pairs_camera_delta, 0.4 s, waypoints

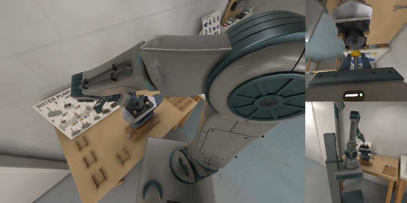R -83 -22 487, 48 8 88, -68 -61 42, 31. Base. Head 9 55. Camera 739, 0 -58 -82

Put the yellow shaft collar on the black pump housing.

position x=+0 y=+22 z=+30 rotation rx=-0.1 ry=+0.2 rz=+0.6 grip=-2 | base forward=+0 left=+0 turn_left=+0.0
